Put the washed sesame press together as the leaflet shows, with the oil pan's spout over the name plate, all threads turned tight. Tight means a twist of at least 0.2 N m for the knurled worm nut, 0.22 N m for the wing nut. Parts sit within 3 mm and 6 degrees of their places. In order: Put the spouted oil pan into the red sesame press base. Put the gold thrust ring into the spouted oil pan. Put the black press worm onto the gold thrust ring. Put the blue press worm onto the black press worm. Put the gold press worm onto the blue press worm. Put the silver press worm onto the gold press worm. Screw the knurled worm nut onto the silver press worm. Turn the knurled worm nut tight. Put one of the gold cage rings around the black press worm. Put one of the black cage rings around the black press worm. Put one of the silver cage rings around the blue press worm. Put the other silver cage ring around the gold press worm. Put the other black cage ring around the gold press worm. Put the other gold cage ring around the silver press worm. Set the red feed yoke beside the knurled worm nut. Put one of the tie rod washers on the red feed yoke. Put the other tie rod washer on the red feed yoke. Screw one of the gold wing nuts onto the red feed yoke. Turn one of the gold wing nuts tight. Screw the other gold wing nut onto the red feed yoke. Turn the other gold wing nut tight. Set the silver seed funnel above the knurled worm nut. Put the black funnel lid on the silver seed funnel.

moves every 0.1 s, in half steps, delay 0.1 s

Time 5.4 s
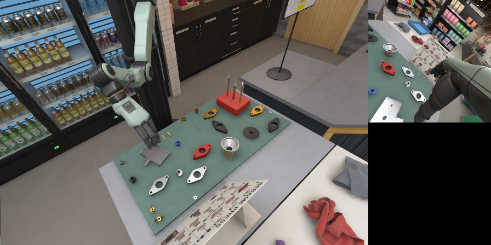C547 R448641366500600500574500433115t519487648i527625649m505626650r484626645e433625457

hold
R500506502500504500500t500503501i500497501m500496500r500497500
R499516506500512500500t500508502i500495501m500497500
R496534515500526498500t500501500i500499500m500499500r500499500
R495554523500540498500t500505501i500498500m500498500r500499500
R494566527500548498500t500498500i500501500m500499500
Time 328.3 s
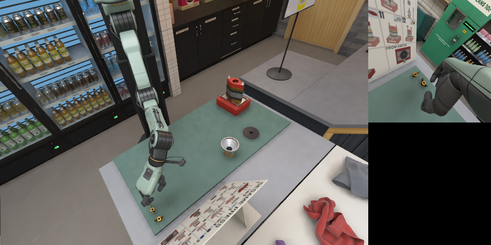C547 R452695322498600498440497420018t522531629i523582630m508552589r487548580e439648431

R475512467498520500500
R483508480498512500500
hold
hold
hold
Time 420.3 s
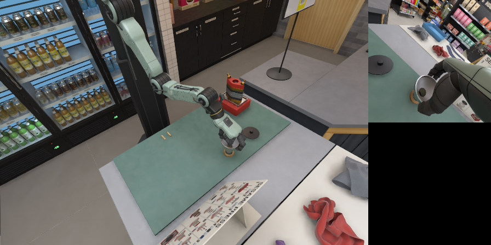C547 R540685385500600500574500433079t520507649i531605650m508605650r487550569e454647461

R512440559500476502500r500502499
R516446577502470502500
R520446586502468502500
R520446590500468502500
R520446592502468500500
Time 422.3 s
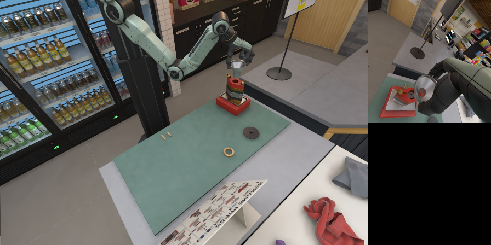C547 R560634475500600500595500532079t520507649i531605650m508605650r487552567e477639479

hold
hold
hold
hold
hold
hold
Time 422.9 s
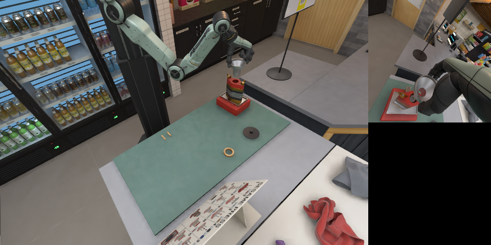C547 R560634478500600501594500535079t520507649i531605650m508605650r487552567e478639480

R500500500
R500504500
R498506498t499519499
R498508498
R500508498
R500508498
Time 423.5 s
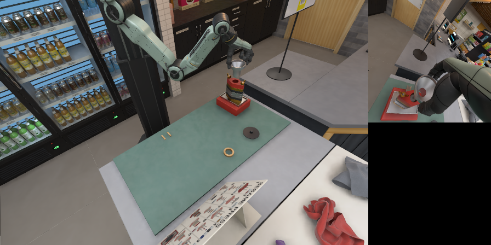C547 R560636477500600501594500535079t518507649i531605650m508605650r487552567e477640480

R500508500
R498510500t502519499
R498510500
R500508500
R500508500
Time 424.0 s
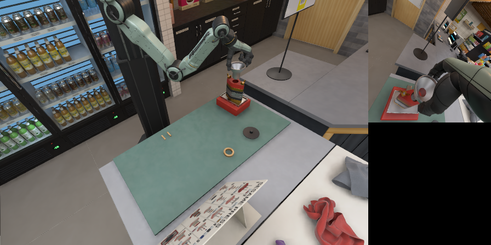C547 R560638477500600501594500535079t519507649i531605650m508605650r487552567e475641480

R498510500
R498510500
R500508500
R500508500
R500508500
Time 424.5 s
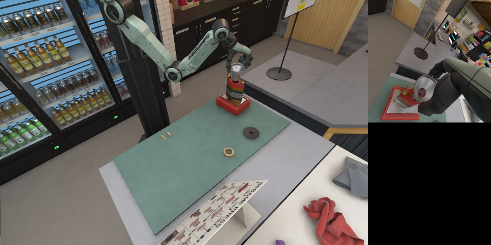C547 R560641477500600501594500535079t519507649i531605650m508605650r487552567e474642481

R500508500
R498510500
R498510500
R500506500
R500504500
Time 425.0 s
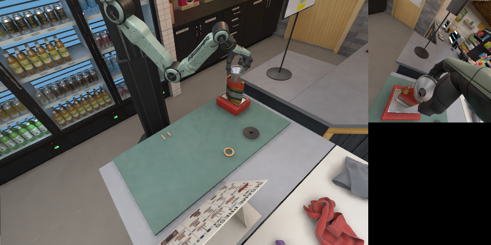C547 R560644477500600501594500535079t519507649i531605650m508605650r487552567e472644481

R500504500
R500504500
hold
hold
hold
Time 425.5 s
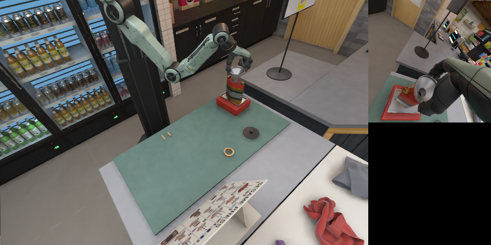C547 R560645477500600501594500535079t519507649i531605650m508605650r487552567e472644482

hold
R498502500
R498508500
hold
hold
hold
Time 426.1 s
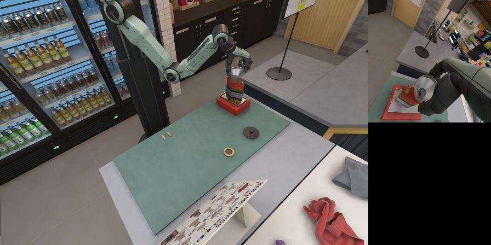C547 R560647477500600501594500535079t519507649i531605650m508605650r487552567e471645482

R500500500498500502500t501510500i500495500m500495500
Rt500501500i500499500m500499500
R500498500500500500500t500499500i500501500m500501500
R498498500
Rt500499500i500501500m500501500
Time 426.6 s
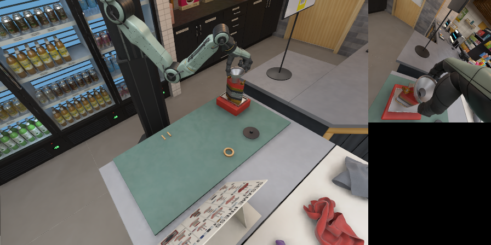C547 R560647477499600500594500535083t519505649i531606650m508606650r487552567e471644482

Ri500501500m500501500
R500500500t500495500i500505500m500505500r500500501
Rt500493500i500509500m500508500r500498505
Ri500507500r500498506
Ri500503500r500499506
Rr500499506
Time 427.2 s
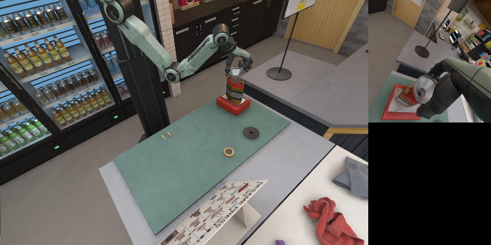C547 R560646477499600500594500535098t519498648i531615650m508614650r487550571e471644482

Rr500499506
R500492500r500498504
R500480500r500499502
R500470500
R500466500
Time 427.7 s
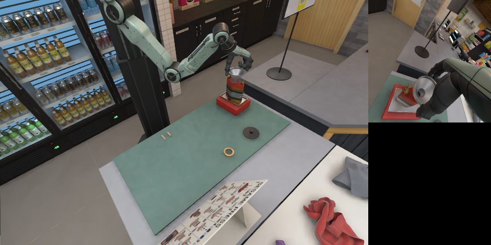C547 R560645477499600500594501535099t519497648i531615650m508615650r487548579e472644481

R500474500
hold
R500498500
hold
hold
R500484498t500504500i500498500m500497500
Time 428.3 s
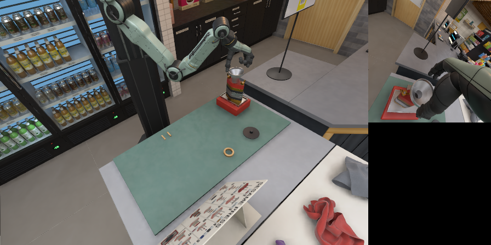C547 R560639477499600500594500535099t519497648i531615650m508615650r487548579e475641481

R501472496t500508500i500494500m500493500
R506480481500508500500t500510500i500491500m500490500
R509500462500518500500t500511500i500490500m500489500
R513528446500528500500t500511500i500490500m500489500
R514554436500534500500t500511500i500490500m500490500
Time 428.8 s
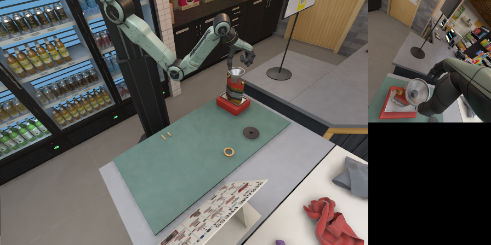C547 R561636473499600500596500529078t519508649i531606650m508605650r487548579e477639479

R515568431500536500500t500510500i500490500m500490500
R517572429498536498500t500510500i500489500m500489500
R519572427498536498500t500509500i500489500m500489500
R517572429498536498500t500509500i500494500m500495500
R517572427498538498500t500502500i500494500m500495500
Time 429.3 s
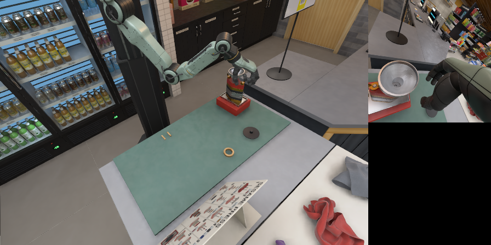C547 R566654454499600501600501496045t519524649i531588650m508587650r487548579e470644477

R517572427498538498500t500502500
R519572429498536498500m500498500
R519572429498536498500t501508499i499495499m500496499r500500498
R517572429498536498500t500502500i500500499m501500500r500500501
R517572429498536498500i500501500r500500501
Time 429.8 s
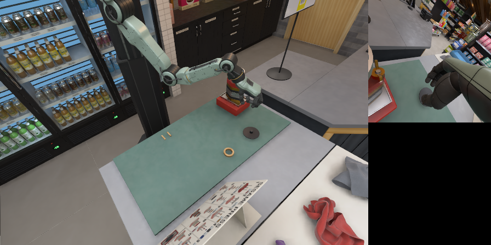C547 R571673434499600501592501461033t519530648i531582650m508582650r487548579e469644475

R517568431496536499500m500502500
R516562435496534499500
R512546452498524498500
R506528471498514498500
R502514488498508498500
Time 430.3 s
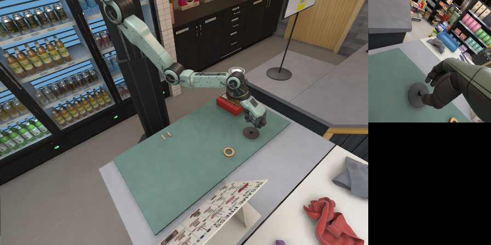C547 R576691416499600501576502436034t519530649i531583650m508583650r487548580e473639470

hold
hold
hold
hold
R500512500
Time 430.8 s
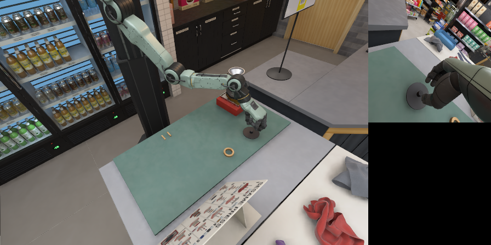C547 R576692415500600500574500433034t519530649i531583650m508583650r487548580e474639470

R500526502
R500542502
R500550502
R500544502
R500528502
